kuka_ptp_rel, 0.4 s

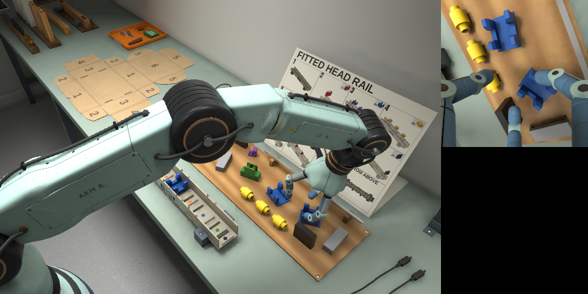R joints 34 57 51 17 82 32, 509 -294 63, -12 33 -94, 30 -89 -35, 58, tips 0 -38 147, 32 19 146, -32 19 146. Torso joints 252. Base. Camera -44 -484 752, 57 46 -67, 61 -79 -2

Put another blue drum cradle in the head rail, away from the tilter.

PTP_REL {A1 -0.13, A2 0.25, A3 0.80, A4 0.03, A5 -1.34, A6 -0.19}
GRIP(58.1)
